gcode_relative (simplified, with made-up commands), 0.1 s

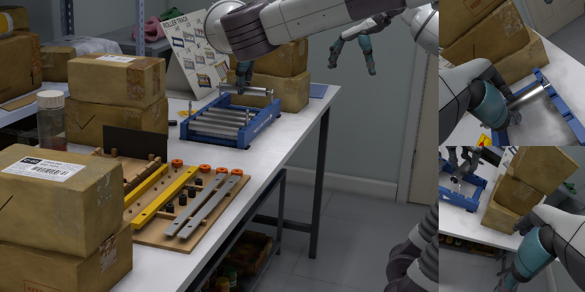R 304 -562 167, 0 0 -100, 94 -34 0, 119, tips 21 -14 152, 30 130 154, 6 130 155. L 623 -384 108, 0 0 -100, 7 100 0, 12, tips 23 -36 153, 24 -80 155, 9 -56 79. Base. Camera 146 1513 617, 26 -90 -34, -96 -29 3

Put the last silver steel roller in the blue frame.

T2 G91 G1 X0.0 Y0.0 Z-11.2 A0.0 B0.0 C0.0 S0.0
